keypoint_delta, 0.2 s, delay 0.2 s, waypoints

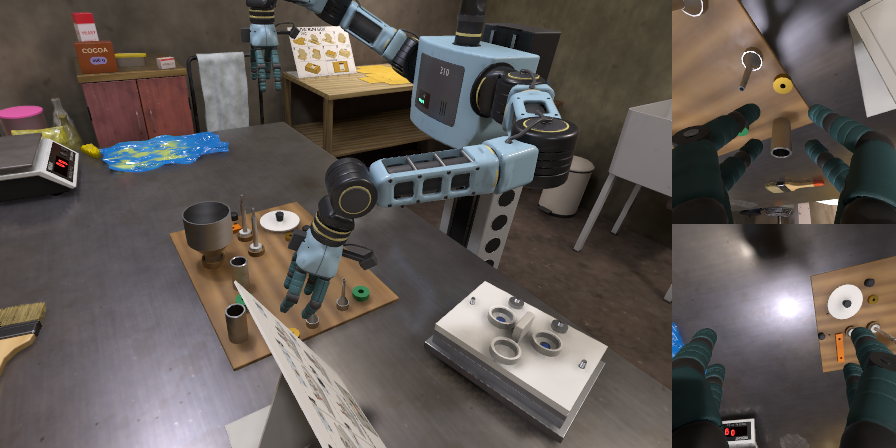R -173 244 1085, 0 100 0, 34 0 -94, 112, tips 19 -66 131, 19 66 131, -19 66 131, -19 -66 131. L -47 464 512, -35 94 0, 0 0 -100, 40, tips 19 28 131, 19 -28 131, -19 -28 131, -19 28 131. Base. Camera 578, 2 53 85, 100 -4 0

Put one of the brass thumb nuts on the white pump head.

R500500500501500500501500500 L481532513512495468470495470i500500500m500500500r500500500 B500500500
